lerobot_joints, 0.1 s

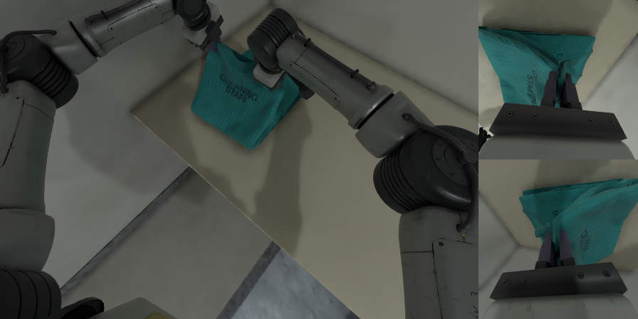R joints 90 -7 -92 59 70 -81 -9, 635 122 215, 38 -3 -92, -90 22 -38, 9. L joints 84 46 -81 77 78 -72 -72, 681 334 215, 37 -9 -92, 90 -20 38, 10. Torso joints 327. Base. Head 26 66. Camera 213 25 653, 36 17 -92, 43 -90 0
{"right_j1.pos": 90.0, "right_j2.pos": -7.0, "right_j3.pos": -92.1, "right_j4.pos": 59.0, "right_j5.pos": 69.6, "right_j6.pos": -80.7, "right_j7.pos": -8.8, "right_grip.pos": 10, "left_j1.pos": 83.6, "left_j2.pos": 46.3, "left_j3.pos": -81.0, "left_j4.pos": 76.7, "left_j5.pos": 78.1, "left_j6.pos": -71.7, "left_j7.pos": -71.9, "left_grip.pos": 11, "t1.pos": 327.5, "forward.pos": 0.0, "left.pos": 0.0, "turn_left.pos": 0.0, "pan.pos": 25.7, "tilt.pos": 66.3}

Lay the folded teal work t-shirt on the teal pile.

{"right_j1.pos": 88.8, "right_j2.pos": -6.8, "right_j3.pos": -92.7, "right_j4.pos": 58.7, "right_j5.pos": 66.6, "right_j6.pos": -78.4, "right_j7.pos": -8.3, "right_grip.pos": 6, "left_j1.pos": 81.9, "left_j2.pos": 45.6, "left_j3.pos": -80.3, "left_j4.pos": 75.8, "left_j5.pos": 75.7, "left_j6.pos": -68.7, "left_j7.pos": -71.2, "left_grip.pos": 2, "t1.pos": 327.4, "forward.pos": 0.1, "left.pos": 0.1, "turn_left.pos": 0.0, "pan.pos": 25.6, "tilt.pos": 66.3}
